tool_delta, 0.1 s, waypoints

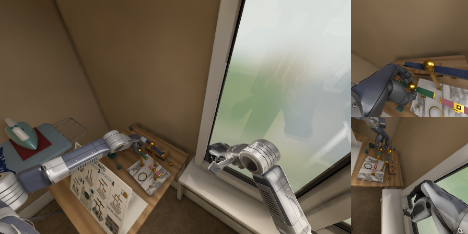R 150 490 294, 0 100 0, -35 0 94, 11, tips 15 29 124, 15 65 125, 6 43 74, -10 40 66, -22 39 60. L -202 610 460, 12 99 0, 3 0 -100, 25, tips 16 -26 124, 23 -66 126, 6 -67 125, -9 -41 57, -22 -40 52. Base. Head 4 39. Camera 1544, 0 63 77, 100 0 0

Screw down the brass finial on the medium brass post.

R500500500500500501499t500500500i500500500m500500499l501500499 L501500501508500434502t500500500i500497500m500500500r499501504l501501505 B500500500
